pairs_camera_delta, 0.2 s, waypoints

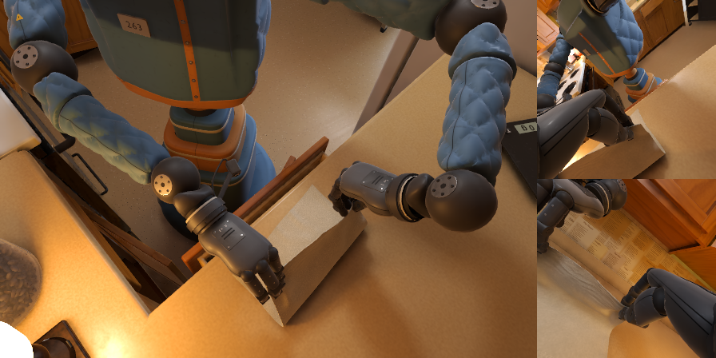R 10 163 526, 40 76 51, 57 23 -79, 0, tips 16 39 124, 24 50 125, 6 50 125, -13 47 121. L 155 41 595, -3 48 88, 70 64 -32, 0, tips 15 -41 124, 24 -53 126, 6 -52 124, -13 -48 120. Camera 1551, 4 -46 -89

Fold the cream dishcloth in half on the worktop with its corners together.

R: position x=-1 y=+0 z=+0 rotation rx=+0.0 ry=+0.0 rz=+0.1 thumb thumb_x=+5 thumb_y=+30 thumb_z=-14 index index_x=-1 index_y=-17 index_z=-7 middle middle_x=+0 middle_y=-9 middle_z=-5 ring ring_x=-1 ring_y=+1 ring_z=+0 | L: position x=-1 y=+1 z=+1 rotation rx=-0.4 ry=+0.3 rz=-0.2 thumb thumb_x=+6 thumb_y=-31 thumb_z=-14 index index_x=-2 index_y=+20 index_z=-9 middle middle_x=+0 middle_y=+8 middle_z=-4 ring ring_x=+0 ring_y=+0 ring_z=+0
